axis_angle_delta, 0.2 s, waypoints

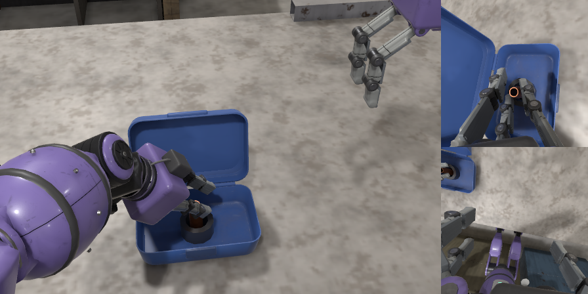R 488 18 326, 0 0 -100, 0 -100 0, 128. L 548 312 79, 37 -52 -77, -92 -34 -22, 18. Camera -54 353 723, 75 -10 -65, -14 -99 0

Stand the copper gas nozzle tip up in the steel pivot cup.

right position: 0.0 0.0 0.0
left position: 0.0 0.0 -0.2; rotation: 0.27 -0.68 0.68 0.1; gripper: 0.8
